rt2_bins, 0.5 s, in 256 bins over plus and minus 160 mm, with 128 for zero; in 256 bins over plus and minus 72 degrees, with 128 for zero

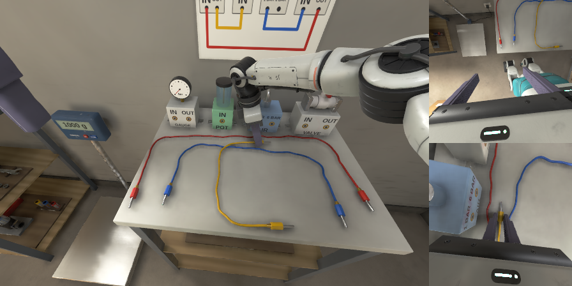R 588 -160 21, -2 -31 -95, -100 6 0, 18. L 281 244 358, 0 0 -100, 0 -100 0, 128. Base. Head 0 46. Camera 151 0 454, 70 0 -72, 0 -100 0

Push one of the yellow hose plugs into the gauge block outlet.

0 128 128 124 129 128 128 237 128 128 128 128 128 128 0 128 128 128 128 128
